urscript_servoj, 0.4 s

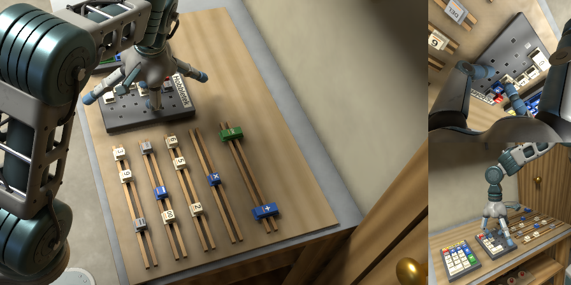R joints 3 -60 19 103 -10 52 -38, 415 352 62, -4 14 -99, -23 96 15, 31, tips 0 -25 157, 124 0 138, 0 25 158, -123 0 139. Torso joints 530. Camera 406 -337 865, 14 56 -82, 99 -10 10
servoj([0.0609, -1.0465, 0.3264, 1.7921, -0.1829, 0.9144, -0.6712])
rq_move(206)
set_thumb([0.000, -0.025, 0.157])
set_index([0.124, 0.000, 0.138])
set_middle([0.000, 0.025, 0.158])
set_ring([-0.123, 0.000, 0.139])
set_torso([0.530])

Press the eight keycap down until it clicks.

servoj([0.0617, -1.0510, 0.3558, 1.8085, -0.1661, 0.8709, -0.6864])
set_ring([-0.124, 0.000, 0.138])
